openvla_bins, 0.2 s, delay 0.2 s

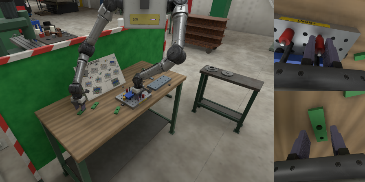R -431 128 1256, 0 82 57, 95 17 -26, 44. L 11 51 1326, 0 82 57, -67 42 -61, 19. Base. Camera 1739, -1 -82 -57

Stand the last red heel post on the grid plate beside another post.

128 128 128 128 128 128 118 128 131 130 128 128 128 0 128 128 128
